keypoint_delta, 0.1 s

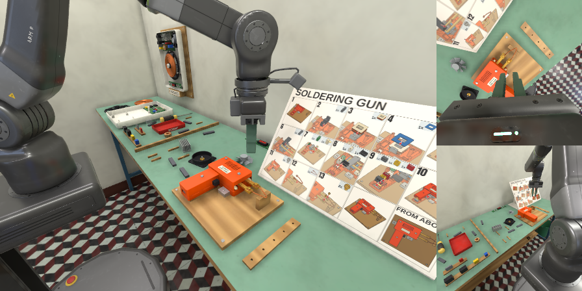R 64 220 411, 0 100 -1, -10 -1 -99, 14. Base. Camera 402, -3 47 88, 100 5 0

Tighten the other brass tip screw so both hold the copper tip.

R469493476498499541498499461 B500500500
